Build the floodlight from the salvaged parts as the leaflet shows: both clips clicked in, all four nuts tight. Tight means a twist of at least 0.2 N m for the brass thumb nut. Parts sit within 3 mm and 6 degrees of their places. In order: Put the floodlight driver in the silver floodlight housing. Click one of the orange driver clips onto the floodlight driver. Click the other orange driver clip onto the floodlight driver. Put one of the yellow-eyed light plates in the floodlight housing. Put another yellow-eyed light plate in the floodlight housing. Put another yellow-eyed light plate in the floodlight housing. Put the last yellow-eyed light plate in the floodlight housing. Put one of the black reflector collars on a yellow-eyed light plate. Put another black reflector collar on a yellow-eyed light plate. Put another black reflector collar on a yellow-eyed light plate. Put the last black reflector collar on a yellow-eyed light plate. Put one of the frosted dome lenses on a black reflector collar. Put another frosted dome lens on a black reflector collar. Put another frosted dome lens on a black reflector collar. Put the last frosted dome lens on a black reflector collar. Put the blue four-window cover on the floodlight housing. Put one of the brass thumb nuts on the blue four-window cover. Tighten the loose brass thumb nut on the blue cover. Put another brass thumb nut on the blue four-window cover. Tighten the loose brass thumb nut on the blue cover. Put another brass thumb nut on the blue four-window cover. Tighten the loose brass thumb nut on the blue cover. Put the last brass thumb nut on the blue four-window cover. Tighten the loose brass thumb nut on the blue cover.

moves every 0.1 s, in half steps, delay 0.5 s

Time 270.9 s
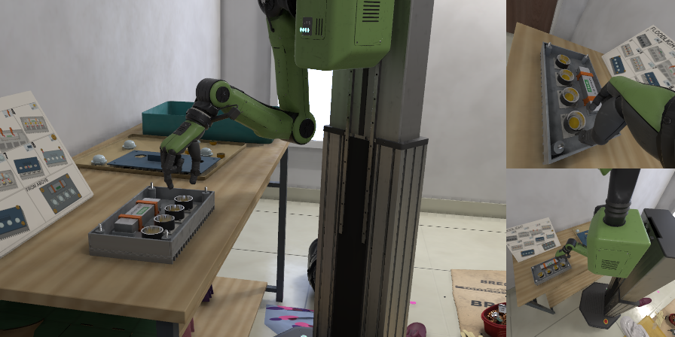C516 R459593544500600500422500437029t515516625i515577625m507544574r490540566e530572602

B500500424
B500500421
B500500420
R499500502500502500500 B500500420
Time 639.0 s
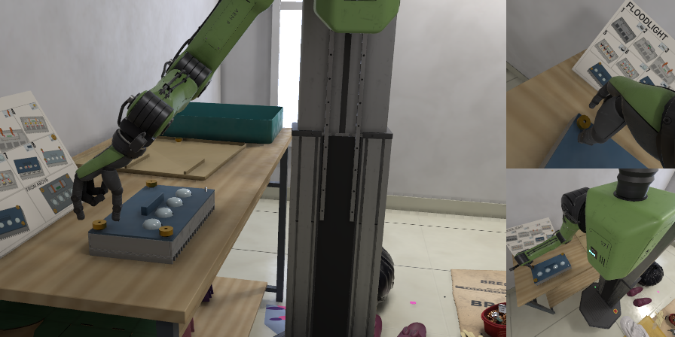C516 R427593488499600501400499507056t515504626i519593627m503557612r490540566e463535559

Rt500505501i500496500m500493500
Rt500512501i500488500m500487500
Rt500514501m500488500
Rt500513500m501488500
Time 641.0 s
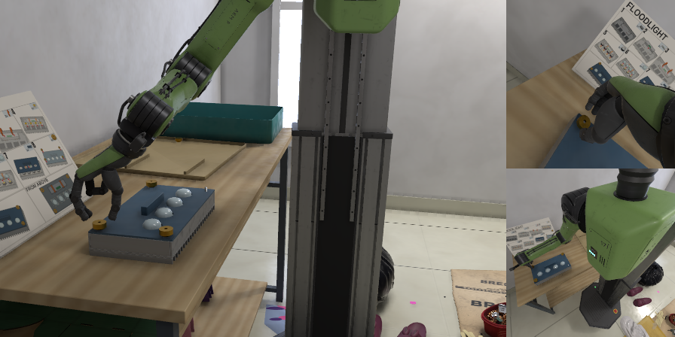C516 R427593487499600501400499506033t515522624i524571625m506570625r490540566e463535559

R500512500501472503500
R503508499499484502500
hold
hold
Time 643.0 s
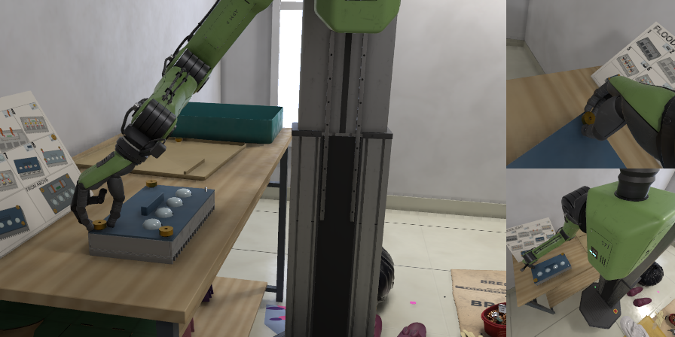C516 R428597487496600500405496470023t514529625i524567626m506567626r490540566e462533567

Rt504533486i498485495m500484493r500500497
Rm500484493r500500497
Rt504532486
Rr500500497
R495502502501506498500
R495502502502524497500
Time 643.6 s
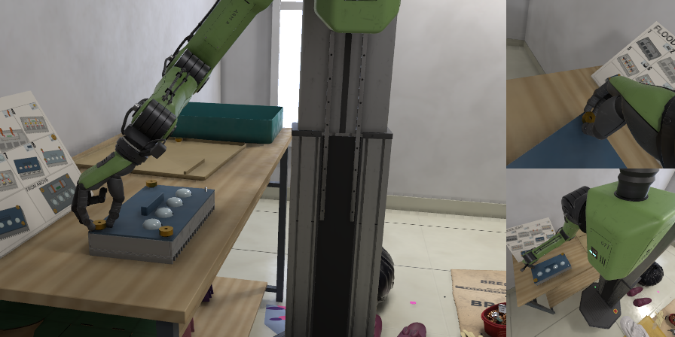C516 R428597487496600500405496470018t515532624i524564625m506565625r490540563e462533567

R495500502501540494500r500501497
R492500502499548493500
R494500503498548495500
R494500503500548496500r500501499
R493500505500550496500
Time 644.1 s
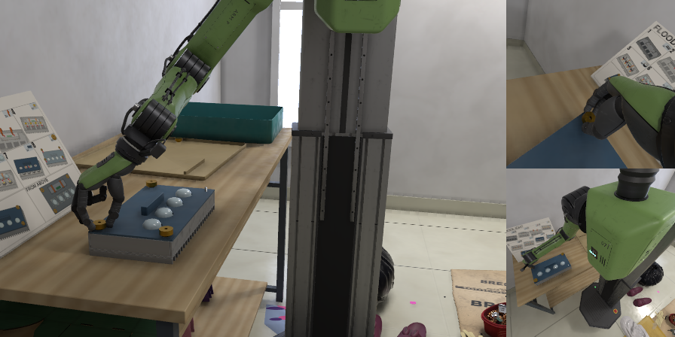C516 R428597487497600500404497474018t515532624i524564625m506565625r490540559e462534565

R494500506500550496500t509533485r500502499
R494500506501544498500
R496500507501526498500
Rt512534485i497490496
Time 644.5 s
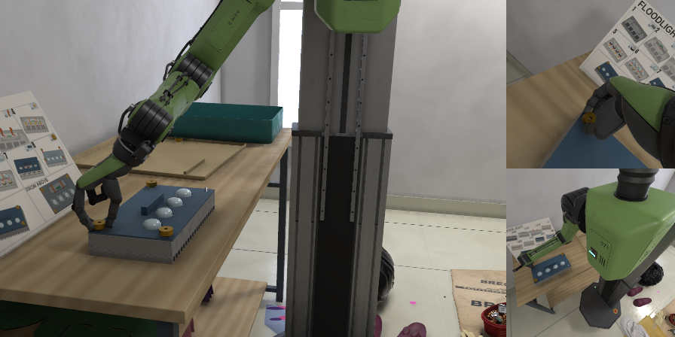C516 R428597487501600500400501506017t511531624i524562625m506565625r490541556e465536557

hold
hold
Rt513534485i498489496
hold
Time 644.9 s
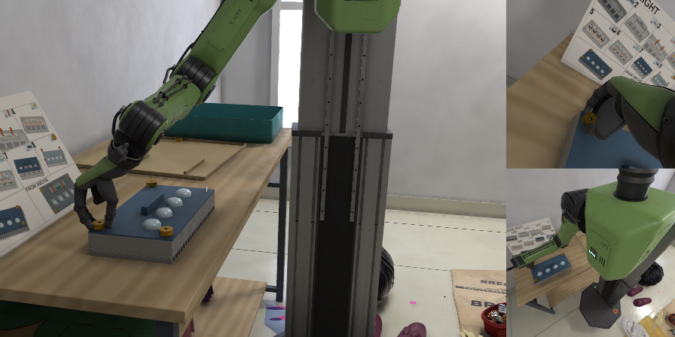C516 R427597487503600498407504537017t509531624i524561624m507565625r490543555e467537550

hold
Rt513535485i497489496m499486494
hold
hold
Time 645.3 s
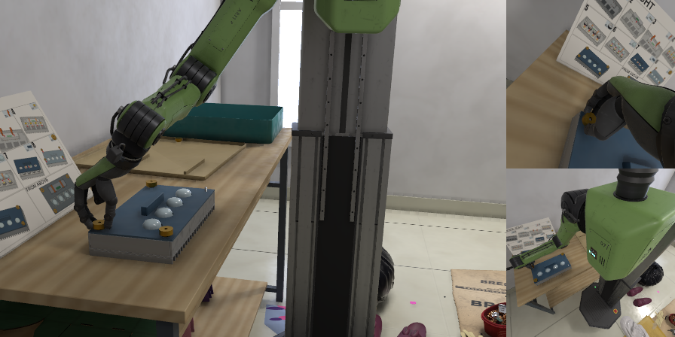C516 R427597487503600498408504538017t510530624i524561624m507564625r490544555e467537550

hold
R497500505502498501500t513535484
R497500505502484501500
R498500503502472501500
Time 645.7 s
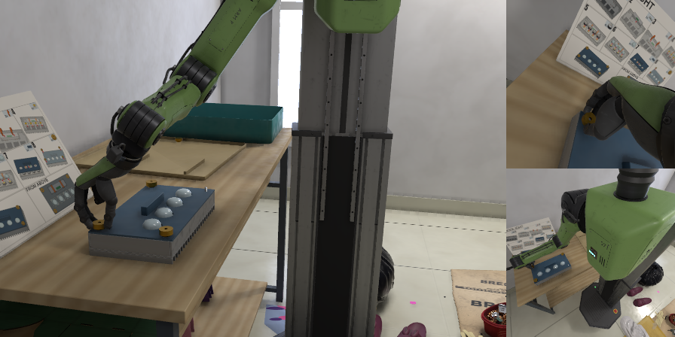C516 R427597487503600498408504538017t511530624i524561624m506564625r490544555e467537550

R498500503501470503500
R496500503501476503500
R496500503
R497500501500498500500
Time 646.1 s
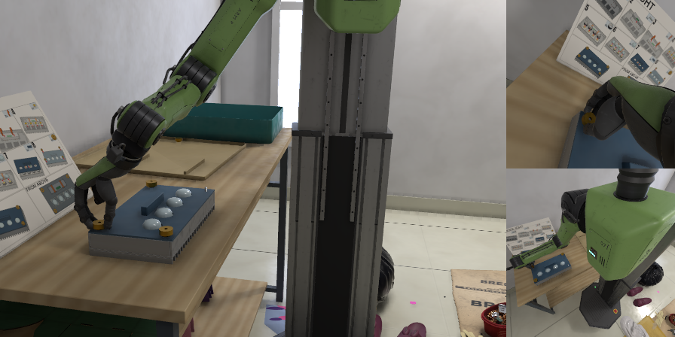C516 R427597487503600499406504535017t512530624i524561624m506564625r490544555e466537552

hold
Rt507535484i498486495m500488495
R500500500500500500500
hold
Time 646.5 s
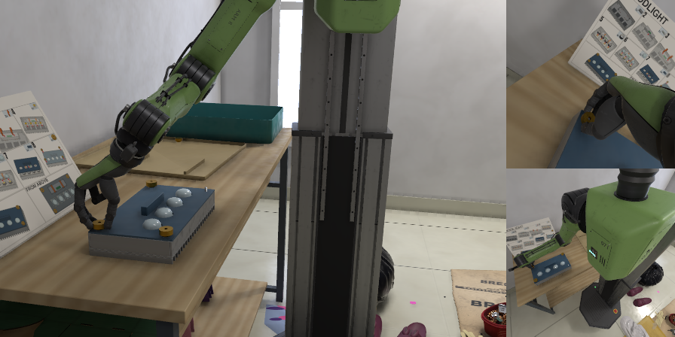C516 R427597488502600500401502516017t517530625i524563625m506562624r490544555e465536556

hold
Rt505535484
R500500500500500500500
hold
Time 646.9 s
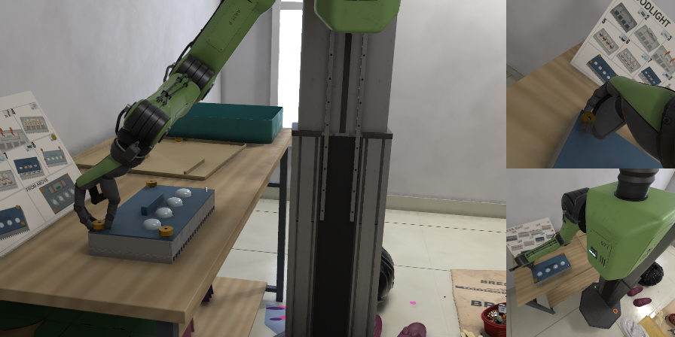C516 R427597488502600500401502515017t517531624i524563625m506563625r490544555e465536557

hold
hold
hold
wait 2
Rt504534484
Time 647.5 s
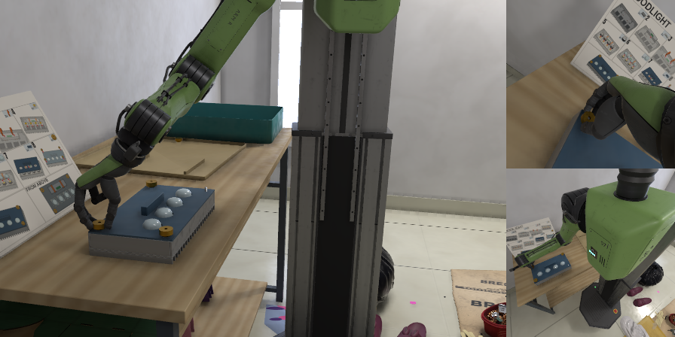C516 R428597488502600500401502514017t517531624i525563625m507563625r490544555e465536557

Rt504533486m499489495
Rt502517495i498493498m500494498
Rt501500500i500501500m501500500
Rt501498500i500502500m500501500
Rt501498500i500503500m500503500
Rt500497500i500503500m500504500
Rt500494499i500506500m500506500r500499503
Rt499495499i500504500m500504500r500497506
Rt499497500i499502500r500497506
Rt499500500r500498506
Rr500500505
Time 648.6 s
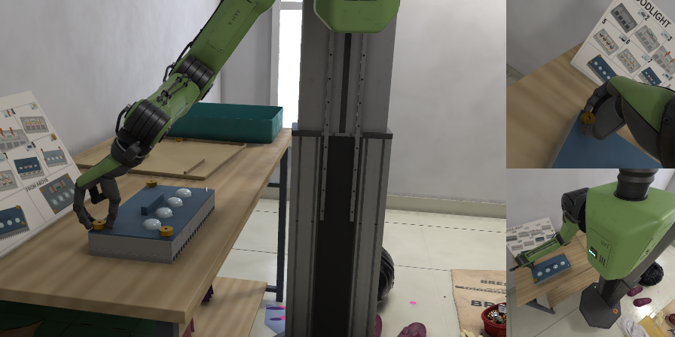C516 R427597488502600500401502514023t517527625i524566625m507566625r490544555e465536557

hold
Rr500500502
hold
hold
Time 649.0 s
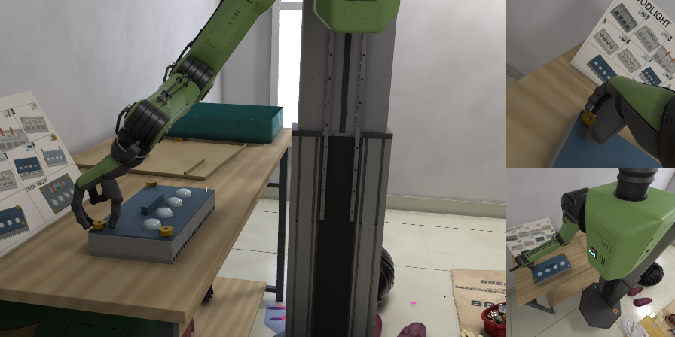C516 R427597488502600500401502514033t516522624i524571625m507570625r490540561e465536557

hold
hold
R499498502500502500500
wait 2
R500500500500496500500i500501500
R500500500501476503500
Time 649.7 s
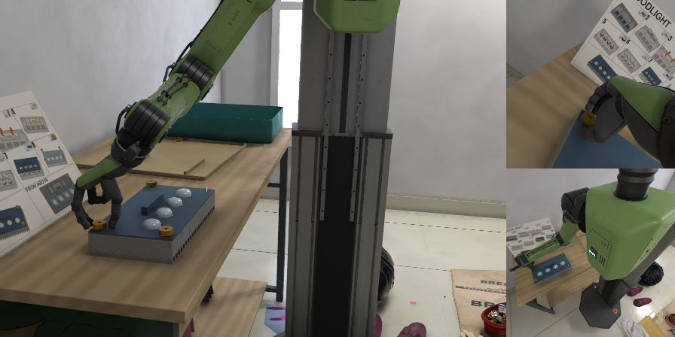C516 R427597488502600500401502514032t516523624i524570625m507570625r490540566e465536557

R501500498502454505500
R503500499501444507500
R503500499500446509500
R503500499500466504500
